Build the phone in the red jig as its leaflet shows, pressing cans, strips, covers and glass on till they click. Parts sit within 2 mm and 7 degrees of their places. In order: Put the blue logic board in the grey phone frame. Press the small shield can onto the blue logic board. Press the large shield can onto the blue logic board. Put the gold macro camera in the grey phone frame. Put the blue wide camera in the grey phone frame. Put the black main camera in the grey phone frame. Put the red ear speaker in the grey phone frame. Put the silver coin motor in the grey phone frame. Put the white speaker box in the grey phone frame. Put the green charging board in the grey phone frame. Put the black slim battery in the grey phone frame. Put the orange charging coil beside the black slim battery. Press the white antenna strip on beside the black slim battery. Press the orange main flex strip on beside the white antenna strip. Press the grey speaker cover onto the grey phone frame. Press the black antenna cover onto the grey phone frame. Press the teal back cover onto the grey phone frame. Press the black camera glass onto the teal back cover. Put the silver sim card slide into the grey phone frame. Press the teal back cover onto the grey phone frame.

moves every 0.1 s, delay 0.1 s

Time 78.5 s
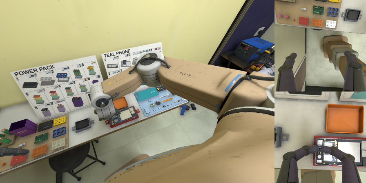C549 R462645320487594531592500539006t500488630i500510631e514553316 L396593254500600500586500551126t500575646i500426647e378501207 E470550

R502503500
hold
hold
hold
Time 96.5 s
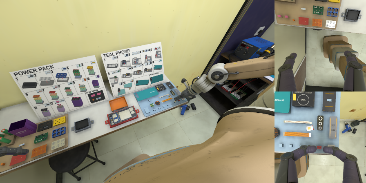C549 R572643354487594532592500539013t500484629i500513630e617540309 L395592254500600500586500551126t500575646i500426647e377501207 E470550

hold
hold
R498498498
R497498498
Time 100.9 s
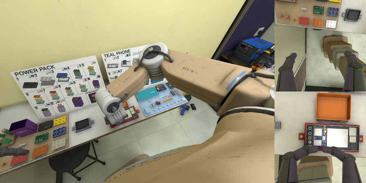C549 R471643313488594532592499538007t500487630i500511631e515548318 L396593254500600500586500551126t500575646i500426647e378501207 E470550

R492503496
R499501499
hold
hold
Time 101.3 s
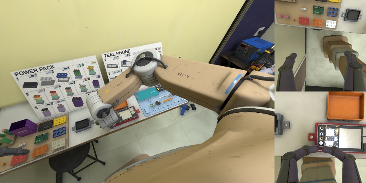C549 R465645311487594532592500538007t500487630i500511631e511550314 L396593254500600500586500551126t500575646i500426647e378501207 E470550

hold
hold
hold
R504499501
hold
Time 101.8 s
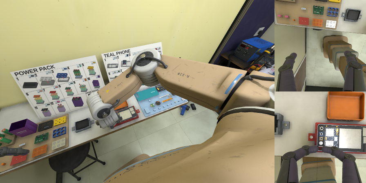C549 R465645311487594532592500539007t500487630i500511631e511550314 L396593254500600500586500551126t500575646i500426647e378501207 E470550

hold
hold
R501500499
R501501499
R501502500
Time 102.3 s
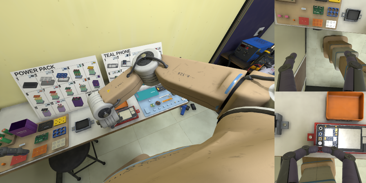C549 R466645311487594532592500539007t500487630i500511631e512550315 L396593254500600500586500551126t500575646i500426647e378501207 E470550

R502502500
R502501499
hold
hold
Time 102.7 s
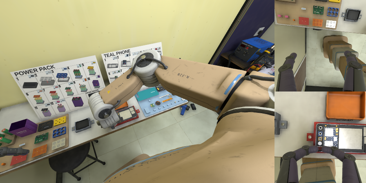C549 R466646311487594532592500538007t500487630i500511631e512551314 L396593254500600500586500551126t500575646i500426647e378501207 E470550

Ri500498499
Rt500501500i500499500
Rt500499500i500501500
Rt500496500i500503500
hold
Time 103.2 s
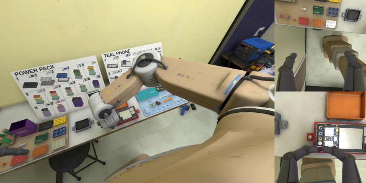C549 R466646311487594532592500539007t500487630i500511631e512551314 L396593254500600500586500551126t500575646i500426647e378501207 E470550

Rt500498500i500503500
hold
hold
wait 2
R501493500t500501500i500499500
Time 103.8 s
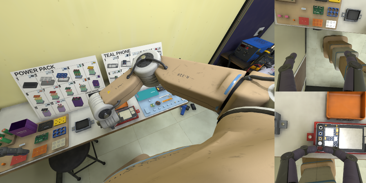C549 R466646311487594532592500539014t500484630i500515631e512551314 L396593254500600500586500551126t500575646i500426647e378501207 E470550

R503487500
R510487503499500500500t500501500
R519489507498500499500
R536491514497500498500
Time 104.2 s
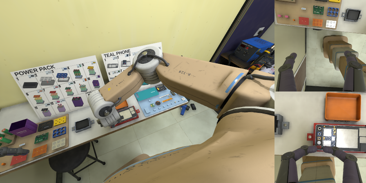C549 R467643312487594531592500539013t500485630i500514631e513549317 L396593254500600500586500551126t500575646i500426647e378501207 E470550

R552492520495500498500
R560494522494500498500
R563495523494500497500
R563496523494500497500
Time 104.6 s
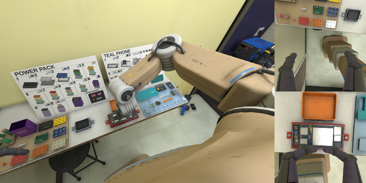C549 R487640320489596525592500539012t500485630i500514631e531545329 L396593254500600500586500551126t500575646i500426647e378501207 E470550

R563496523494500497500t500501500
R563498524494500497500
R562499524494500497500
R561500523494500497500e561491494
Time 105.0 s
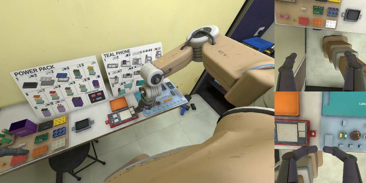C549 R514639330493598517592500539012t500486630i500514631e561541336 L395593254500600500586500551126t500575646i500426647e378501207 E470550

R561502523494500498500e556493488
R562502524494500498500e552496484
R561503522495500497500e540498484
R557504521495500497500e532497485
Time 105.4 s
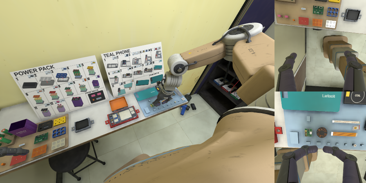C549 R541640341496600507592501539011t500486630i500514631e588538331 L395593254500600500586500551126t500575646i500426647e377501207 E470550

R549505519496500498500
R536506513497500498500
R522507507
R510504503
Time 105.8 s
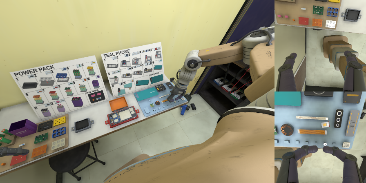C549 R562643349499600500592501539011t500486630i500514631e598538325 L395593254500600500586500551126t500575646i500426647e377501207 E470550

hold
hold
hold
hold
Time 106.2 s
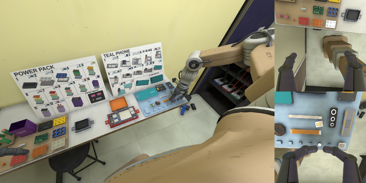C549 R565644350500600500592500539011t500486630i500514631e599539325 L395593254500600500586500551126t500575646i500426647e377501207 E470550

hold
R498498498
hold
hold
hold
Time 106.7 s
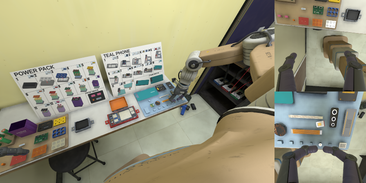C549 R565644350500600500592500539011t500486630i500514631e599539325 L395593254500600500586500551126t500575646i500426647e377501207 E470550

R500504499499501500500
R500510499499501499500
R500509499
R500506499e497508501
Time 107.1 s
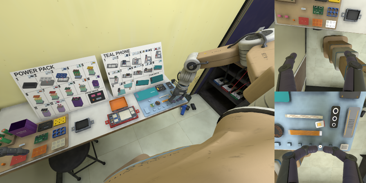C549 R565647350501600499592500538011t500486630i500514631e597540326 L395593254500600500586500551126t500575646i500426647e377501207 E470550

hold
hold
hold
Rt500505500i500495500
hold
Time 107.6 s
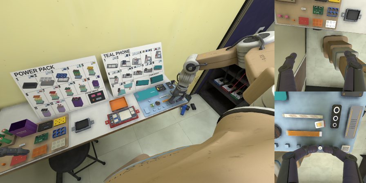C549 R565649350501600499593500538011t500486630i500514631e597542326 L395593254500600500586500551126t500575646i500426647e377501207 E470550

Rt500504500i500494500
Ri500497500
Rt500501498i500496497
hold
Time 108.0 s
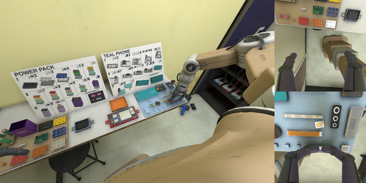C549 R565648350501600499592500538004t500490631i500510632e597542326 L395593254500600500586500551126t500575646i500426647e377501207 E470550

hold
Ri500497498
hold
hold
R500494499
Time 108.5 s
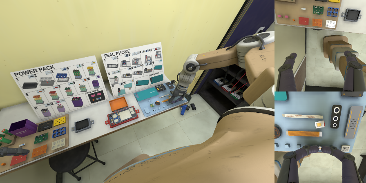C549 R565649350501600499592500538005t500489630i500510631e597542326 L395593254500600500586500551126t500575646i500426647e377501207 E470550

R499489498
R492487496
R481489492
R464490486
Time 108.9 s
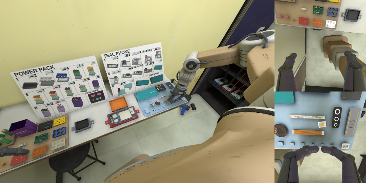C549 R563645349500600500593500538005t500489630i500510631e598540326 L395593254500600500586500551126t500575646i500426647e377501207 E470550

R448491481
R440493478
R438494477
R439494477
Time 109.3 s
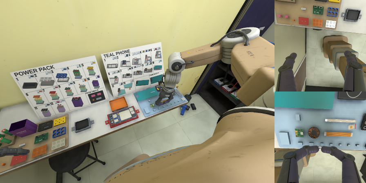C549 R540642341501600500592499538004t500489630i500510631e585541332 L395593254500600500586500551126t500575646i500426647e377501207 E470550

R438495476e441502510
R439497477
R439498477
R440499477
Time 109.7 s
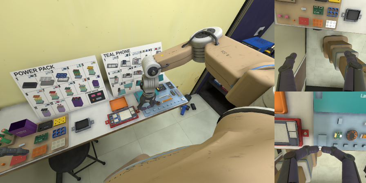C549 R512640331501600500592499538004t500489630i500510631e560542336 L395593254500600500586500551126t500575646i500426647e378501207 E470550

R439500477
R439501477
R439502477501499501500
R444503479
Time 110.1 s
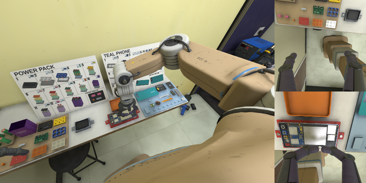C549 R485641321501600499592499538004t500489630i500510631e534545330 L396593254500600500586500551126t500575646i500426647e378501207 E470550

R449504481
R465506486
R479507492
R492504497
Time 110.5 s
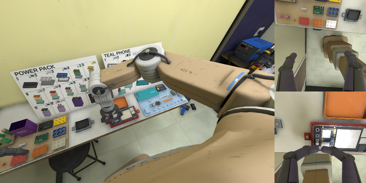C549 R466644314501600500592499539004t500489630i500510631e514548317 L396593254500600500586500551126t500575646i500426647e378501207 E470550

R499500499
hold
hold
R501499500500500501500
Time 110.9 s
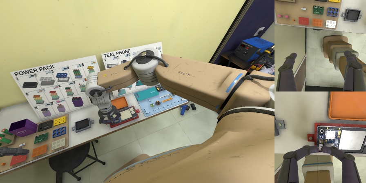C549 R464645313501600500592500539004t500489630i500510631e511549314 L396593254500600500586500551126t500575646i500426647e378501207 E470550

hold
hold
R503501499
R503503499
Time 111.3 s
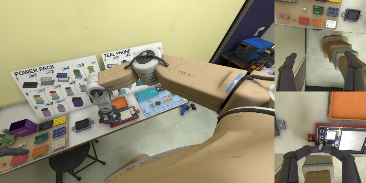C549 R464645313500600500592500539004t500489630i500510631e511549315 L396593254500600500586500551126t500575646i500426647e378501207 E470550

R502503500
hold
hold
R502499499
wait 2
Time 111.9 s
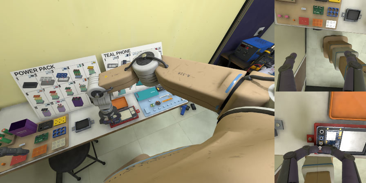C549 R464647313500600500592500539004t500489630i500510631e511550314 L396593254500600500586500551126t500575646i500426647e378501207 E470550

hold
hold
R503499500
R504499500
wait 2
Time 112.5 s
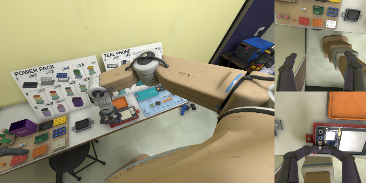C549 R465647314500600500592500539004t500489630i500510631e512551315 L396593254500600500586500551126t500575646i500426647e378501207 E470550

hold
hold
hold
R501498499
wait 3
Rt500501499i500499499
Rt500499500i500499500
Rt500498500i500502500
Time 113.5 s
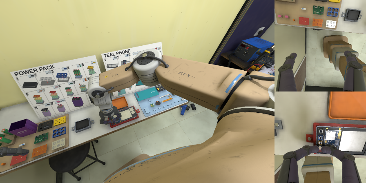C549 R465647313500600500592500539005t500489630i500510630e512550315 L396593254500600500586500551126t500575646i500426647e378501207 E470550

Rt500497500i500503500
Rt500498500i500504500
hold
hold
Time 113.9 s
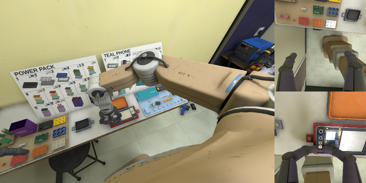C549 R465647313500600500592500539010t500486630i500513630e512550315 L396593254500600500586500551126t500575646i500426647e378501207 E470550

hold
R502493500
R503488500i500499500
R509487502501500500500
R518490505501500501500i500501500
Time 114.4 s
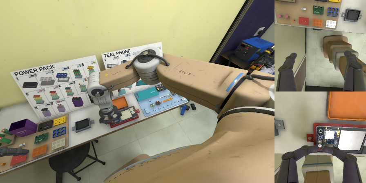C549 R465644314500600500592500539011t500486630i500513631e513549316 L396593254500600500586500551126t500575646i500426647e378501207 E470550

R534492511502500501500i500501500
R548493516503500501500t500499500
R555493519504500502500i500501500
R557494519504500502500i500501500
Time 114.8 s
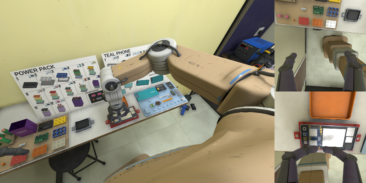C549 R478641319498600504592500539012t500486630i500514631e526546326 L396593254500600500586500551126t500575646i500426647e378501207 E470550

R558495519504500501500t500499500i500501500
R556496519504500501500t500498500i500502500e553491513
R557497519504500501500
R558498520504500501500i500502500
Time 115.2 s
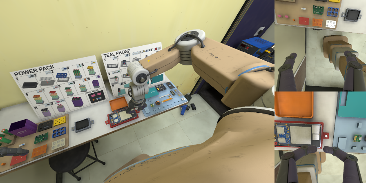C549 R503639328495599511592501539014t500484630i500515631e550543335 L395593254500600500586500551126t500575646i500426647e378501207 E470550

R556499519504500501500
R557499519505500501500t500499500i500501500
R557499519505500502500i500501500
R558500520504500502500t500498500i500501500
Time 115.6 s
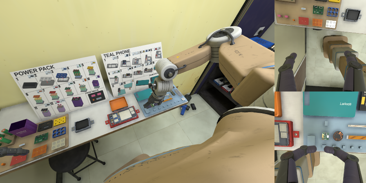C549 R527639337493598518592500539017t500483630i500517631e577541334 L395593254500600500586500551126t500575646i500426647e378501207 E470550

R557501520504501502500i500501500
R556502519505501501500t500498500i500502500
R555502519505500501500
R554503518505500502500
